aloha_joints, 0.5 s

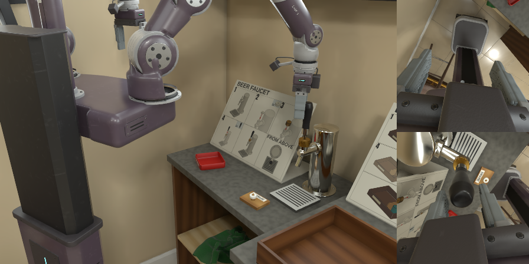R joints 35 37 17 87 0 40 42, 423 -442 297, -1 0 -100, -97 -23 1, 50. L joints -15 -2 4 127 0 50 15, 321 121 461, 0 0 -100, 0 -100 0, 94. Torso joints 891. Base. Camera -603 -763 674, 76 51 -39, 55 -83 -2
[-0.253, -0.033, 0.075, 2.216, -0.001, 0.880, 0.254, 1.00, 0.609, 0.640, 0.296, 1.514, -0.001, 0.699, 0.730, 0.53, 0.891, 0.000, 0.000, 0.000]

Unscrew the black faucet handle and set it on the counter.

[-0.254, -0.034, 0.075, 2.216, -0.002, 0.880, 0.255, 1.00, 0.636, 0.684, 0.276, 1.455, -0.003, 0.730, 0.705, 0.53, 0.891, 0.000, 0.000, 0.000]
